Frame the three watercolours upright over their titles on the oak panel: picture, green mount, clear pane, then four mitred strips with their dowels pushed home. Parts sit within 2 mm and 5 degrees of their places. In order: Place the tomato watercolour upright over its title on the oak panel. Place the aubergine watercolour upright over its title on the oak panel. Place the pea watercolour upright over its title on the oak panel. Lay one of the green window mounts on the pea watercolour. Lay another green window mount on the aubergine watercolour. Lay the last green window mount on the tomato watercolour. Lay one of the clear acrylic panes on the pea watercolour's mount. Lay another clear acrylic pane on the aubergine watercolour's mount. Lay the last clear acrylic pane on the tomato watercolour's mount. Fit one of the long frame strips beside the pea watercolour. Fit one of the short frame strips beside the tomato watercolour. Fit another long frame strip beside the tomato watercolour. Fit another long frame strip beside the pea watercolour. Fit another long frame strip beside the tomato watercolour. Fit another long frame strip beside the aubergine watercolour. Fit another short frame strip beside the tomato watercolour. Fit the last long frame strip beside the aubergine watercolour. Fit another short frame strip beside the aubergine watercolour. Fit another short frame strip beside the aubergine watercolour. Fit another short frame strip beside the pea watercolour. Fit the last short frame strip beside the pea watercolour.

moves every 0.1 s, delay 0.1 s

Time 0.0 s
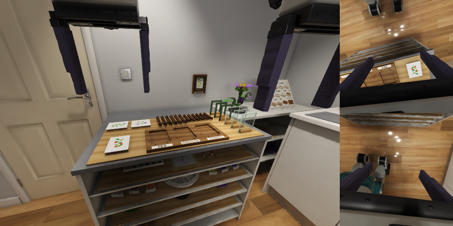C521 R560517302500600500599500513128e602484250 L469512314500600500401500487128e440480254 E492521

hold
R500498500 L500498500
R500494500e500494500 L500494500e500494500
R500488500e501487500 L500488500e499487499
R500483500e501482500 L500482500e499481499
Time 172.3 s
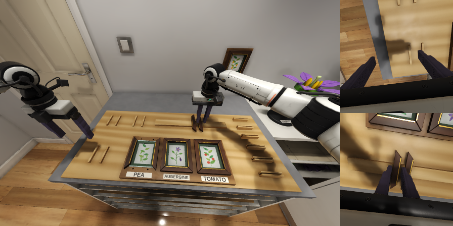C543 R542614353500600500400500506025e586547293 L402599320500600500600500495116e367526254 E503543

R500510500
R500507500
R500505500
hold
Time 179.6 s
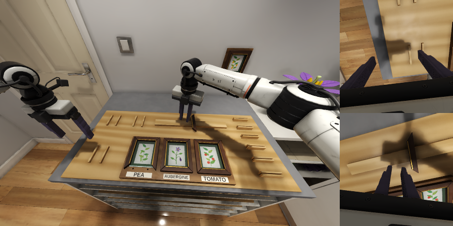C543 R524607355499600500595501469025e573540297 L402599320500600500600500495116e367526253 E503543

R525505513501480500500
R513506507501489500500
R505504503500496499500
R500502501500499499500
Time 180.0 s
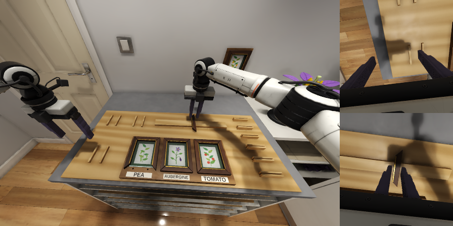C543 R533609360499600500600501494025e574541297 L401599320500600500600500495116e367526253 E503543

hold
hold
hold
R500505500
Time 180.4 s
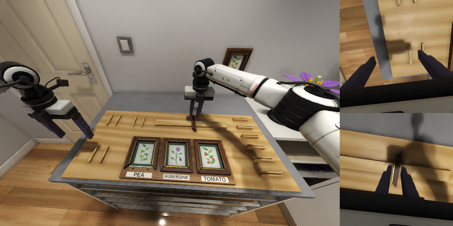C543 R533610360500600500600500494025e574541297 L402599320500600500600500495116e367526254 E503543

R501510500
R501513499
R501515499
R500513500
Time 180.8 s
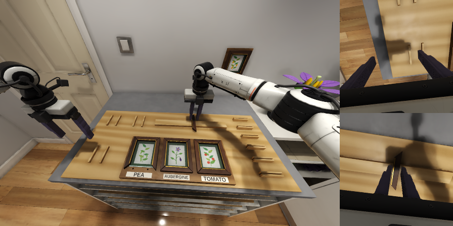C543 R533615360500600500600500494025e575543297 L402599320500600500600500495116e367526254 E503543

R500510500
R499507500
R500505500
hold
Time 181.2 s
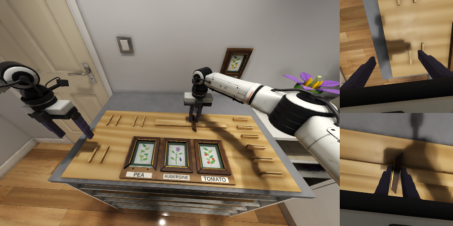C543 R533618360500600500600500494025e574545297 L402599320500600500600500495116e367526254 E503543

hold
R500500500500500500483
hold
hold
hold
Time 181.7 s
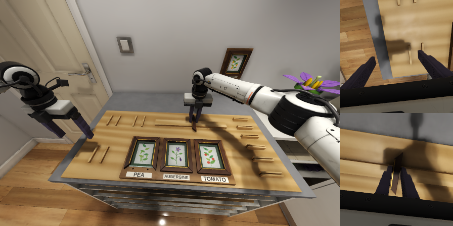C543 R533619360500600500600500494019e574545297 L402599320500600500600500495116e367526254 E503543

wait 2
R500495500
R499488500
R496481496500503500500
R491479490500507500500
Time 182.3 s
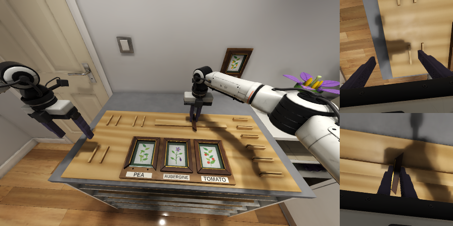C543 R533615359500600500600500494019e575543297 L402599320500600500600500495116e367526253 E503543

R481484479500514500500
R472491470500521500500
R467496464499525500500
R465498461499527501500
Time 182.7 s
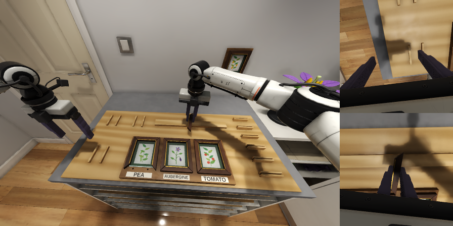C543 R523609349501600501595500469019e577541296 L402599320500600500600500495116e367526254 E503543

R463500460499527501500
R463500460499528500500
R463499460499528500500
R463499460500528501500
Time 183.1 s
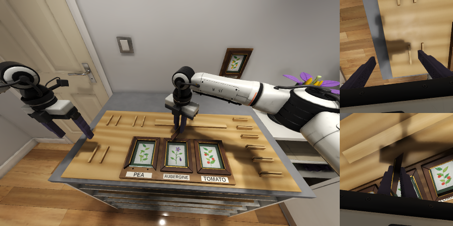C543 R507609332501600500574500433019e573542297 L402599320500600500600500495116e367526254 E503543

R464499461500528501500
R464499461499528500500
R463499460499528500500
R463500461500528500500
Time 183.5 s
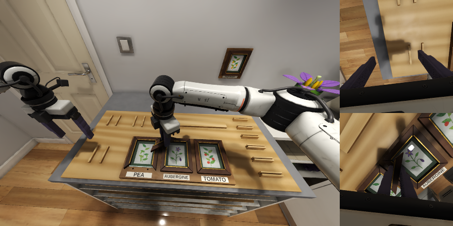C543 R491608314501600500540500409019e562543298 L402599320500600500600500495116e367526254 E503543

R465500462500527501500
R468501465500525501500
R475506473500519501500
R483510482499513500500
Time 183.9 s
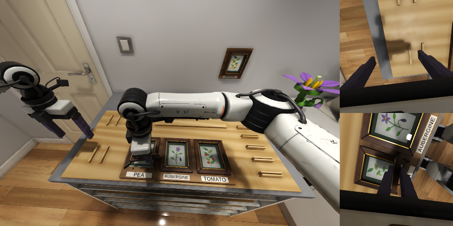C543 R476609298500600501503501400019e550544298 L402599320500600500600500495116e367526254 E503543

R492511491499507500500
R498508498
R500504500
hold
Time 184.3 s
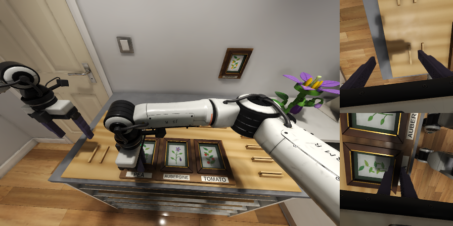C543 R473613295500600500494500400019e548546297 L402599320500600500600500495116e367526254 E503543

hold
hold
R500504500
R500507501
R500506501
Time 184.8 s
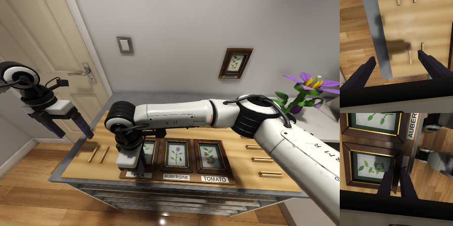C543 R473614295500600500494500400019e548547297 L402599320500600500600500495116e367526254 E503543

R500504502501500501500
R500503502
R501503501500500500500
R501502500
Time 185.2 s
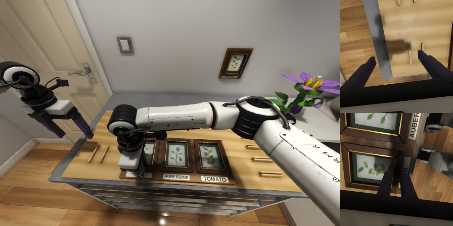C543 R473616295499600501494500400019e548548297 L402599320500600500600500495116e367526254 E503543

R501502500
R500502500
R499502500
R500504500
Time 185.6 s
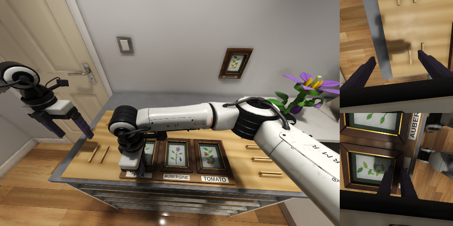C543 R473617295500600500494500400019e548548297 L402599320500600500600500495116e367526254 E503543

R500505500
hold
R500502500
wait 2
R500502500500500500510
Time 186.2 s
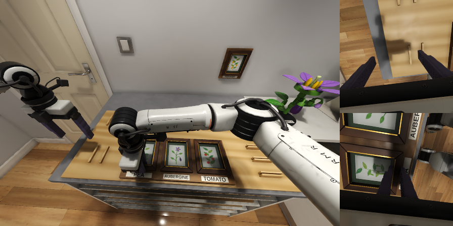C543 R473618295500600500494500400019e548549297 L402599320500600500600500495116e367526254 E503543

R500502500500500500506
hold
hold
hold
hold
